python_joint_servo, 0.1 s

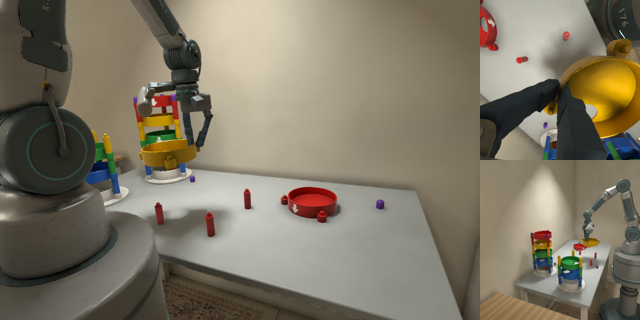R joints -1 10 126 -2 44 -35, 433 -11 226, 1 -2 -100, -62 79 -2, 4. Torso joints 94. Base. Camera -181 -462 397, 86 43 -28, 43 -90 -6
arm.servo_j([-0.019, 0.173, 2.191, -0.041, 0.771, -0.618])
arm.gripper.move(0.004)
torso.move(0.094)
base.move(0.000, 0.000, 0.000)

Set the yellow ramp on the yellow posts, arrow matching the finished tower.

arm.servo_j([-0.160, 0.137, 2.157, -0.012, 0.846, -0.341])
arm.gripper.move(0.000)
